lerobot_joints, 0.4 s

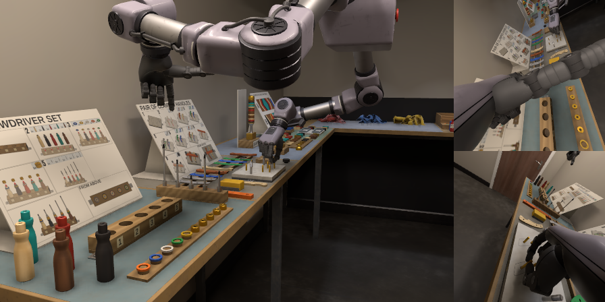R joints -19 38 94 -104 65 96, 296 -286 891, 0 0 -100, 31 95 0, 0, tips 15 37 108, 21 52 109, 5 45 63, -12 43 56, -28 40 51. L joints 7 56 108 -102 87 138, 390 329 1122, -9 15 -99, -49 85 17, 76, tips 122 -1 32, 30 -143 97, 5 -40 64, -11 -38 59, -27 -36 55. Torso joints 763. Base. Camera -73 1118 1196, 36 -92 -18, -93 -37 0
{"right_j1.pos": -19.3, "right_j2.pos": 37.6, "right_j3.pos": 93.8, "right_j4.pos": -104.4, "right_j5.pos": 64.8, "right_j6.pos": 96.4, "right_grip.pos": 0, "right_thumb_x.pos": 14.9, "right_thumb_y.pos": 36.8, "right_thumb_z.pos": 107.8, "right_index_x.pos": 21.3, "right_index_y.pos": 52.0, "right_index_z.pos": 109.4, "right_middle_x.pos": 5.0, "right_middle_y.pos": 44.8, "right_middle_z.pos": 62.6, "right_ring_x.pos": -11.8, "right_ring_y.pos": 43.1, "right_ring_z.pos": 55.6, "right_little_x.pos": -27.8, "right_little_y.pos": 40.3, "right_little_z.pos": 50.7, "left_j1.pos": 7.4, "left_j2.pos": 55.9, "left_j3.pos": 107.9, "left_j4.pos": -102.0, "left_j5.pos": 87.3, "left_j6.pos": 137.9, "left_grip.pos": 79, "left_thumb_x.pos": 122.0, "left_thumb_y.pos": -0.7, "left_thumb_z.pos": 31.8, "left_index_x.pos": 30.3, "left_index_y.pos": -142.9, "left_index_z.pos": 97.1, "left_middle_x.pos": 5.0, "left_middle_y.pos": -40.2, "left_middle_z.pos": 63.7, "left_ring_x.pos": -11.2, "left_ring_y.pos": -37.8, "left_ring_z.pos": 59.0, "left_little_x.pos": -26.7, "left_little_y.pos": -35.6, "left_little_z.pos": 54.7, "t1.pos": 762.6, "forward.pos": 0.0, "left.pos": 0.0, "turn_left.pos": 0.0}

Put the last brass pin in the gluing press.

{"right_j1.pos": -19.0, "right_j2.pos": 37.0, "right_j3.pos": 93.1, "right_j4.pos": -104.7, "right_j5.pos": 64.9, "right_j6.pos": 95.9, "right_grip.pos": 0, "right_thumb_x.pos": 16.1, "right_thumb_y.pos": 41.7, "right_thumb_z.pos": 105.7, "right_index_x.pos": 20.3, "right_index_y.pos": 46.2, "right_index_z.pos": 106.0, "right_middle_x.pos": 5.0, "right_middle_y.pos": 44.8, "right_middle_z.pos": 62.6, "right_ring_x.pos": -11.6, "right_ring_y.pos": 43.2, "right_ring_z.pos": 55.6, "right_little_x.pos": -27.4, "right_little_y.pos": 39.6, "right_little_z.pos": 51.3, "left_j1.pos": 7.4, "left_j2.pos": 55.9, "left_j3.pos": 107.9, "left_j4.pos": -102.0, "left_j5.pos": 87.3, "left_j6.pos": 137.9, "left_grip.pos": 79, "left_thumb_x.pos": 122.3, "left_thumb_y.pos": -1.1, "left_thumb_z.pos": 32.2, "left_index_x.pos": 30.8, "left_index_y.pos": -143.0, "left_index_z.pos": 97.0, "left_middle_x.pos": 5.0, "left_middle_y.pos": -39.9, "left_middle_z.pos": 64.5, "left_ring_x.pos": -10.9, "left_ring_y.pos": -37.1, "left_ring_z.pos": 58.6, "left_little_x.pos": -26.9, "left_little_y.pos": -34.8, "left_little_z.pos": 55.3, "t1.pos": 762.6, "forward.pos": -0.1, "left.pos": 0.0, "turn_left.pos": 0.0}
